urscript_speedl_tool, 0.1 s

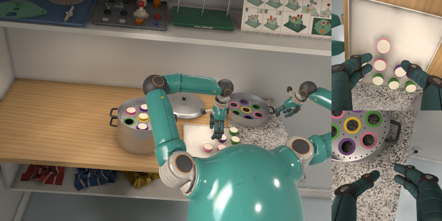R 675 986 1323, -9 91 40, 97 -2 26, 26, tips 0 -22 146, 12 21 147, -12 21 147. L 313 983 1150, -1 100 0, -15 0 99, 53, tips 0 36 145, 12 -35 147, -12 -35 147. Base. Camera 1097, 6 61 79, 100 -10 0

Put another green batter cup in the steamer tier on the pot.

speedl(in_tool([0.000, 0.000, 0.000, 0.00, 0.00, 0.00]), a=5) # right
rq_move(203) # right
set_thumb([0.000, 0.000, 0.000]) # right
set_index([0.000, 0.000, 0.000]) # right
set_middle([0.000, 0.000, 0.000]) # right
speedl(in_tool([-0.234, -0.078, 0.121, 0.01, 0.04, -0.73]), a=5) # left
rq_move(146) # left
set_thumb([0.000, 0.000, 0.000]) # left
set_index([0.000, 0.000, 0.000]) # left
set_middle([0.000, 0.000, 0.000]) # left
set_base([0.000, 0.000, 0.00])
